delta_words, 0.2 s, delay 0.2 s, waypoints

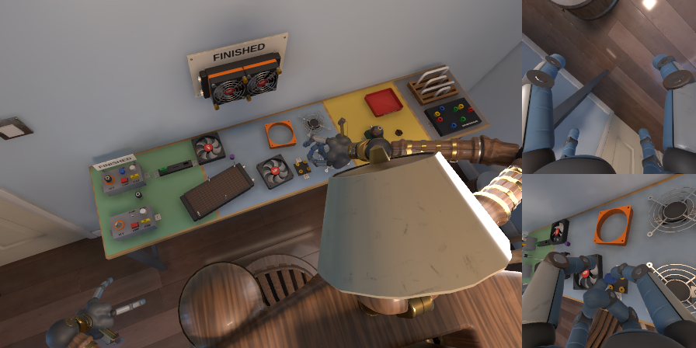R 281 1085 569, -61 72 32, 63 69 -34, 0, tips 0 -45 179, 17 1 179, 0 -26 113, -18 1 179. L -477 1315 -17, 12 97 21, 28 17 -94, 195, tips 0 110 179, 110 0 179, 0 -110 179, -110 0 179. Base. Camera 2048, 6 92 39, 100 -7 0

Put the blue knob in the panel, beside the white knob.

R left 92 up 13 near 36 cw 1t500500500i494499497m500500500r507500496 L right 0 tipaway 0 B499500500
